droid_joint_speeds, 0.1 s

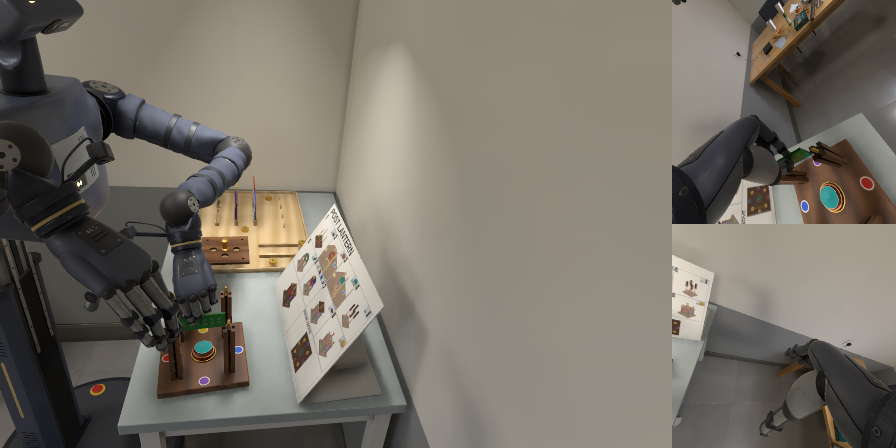R joints 93 95 -62 126 82 -90 45, 399 -421 417, 0 0 -100, 97 -26 0, 96, tips 15 -12 123, 21 106 124, 4 106 125, -13 107 122, -28 104 102. L joints 74 5 -91 107 48 -64 35, 390 -169 182, 11 4 -99, -35 94 0, 0, tips 15 -38 124, 17 -54 125, 6 -44 68, -10 -41 61, -21 -40 55. Torso joints 765. Base. Camera 614 -836 817, 5 87 -50, 99 1 11

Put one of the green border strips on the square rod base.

[0.00, 0.01, 0.00, 0.00, 0.00, 0.00, 0.00, 0.00, 0.000, 0.000, 0.000, 0.000, 0.000, 0.000, 0.000, 0.000, 0.000, 0.000, 0.000, 0.000, 0.000, 0.000, 0.000, 0.00, -0.07, -0.06, 0.01, -0.17, -0.13, 0.12, 1.00, 0.000, 0.000, 0.000, 0.000, 0.000, 0.000, 0.000, 0.000, 0.000, 0.000, 0.000, 0.000, 0.000, 0.000, 0.000, 0.000, 0.000, 0.000, 0.00]
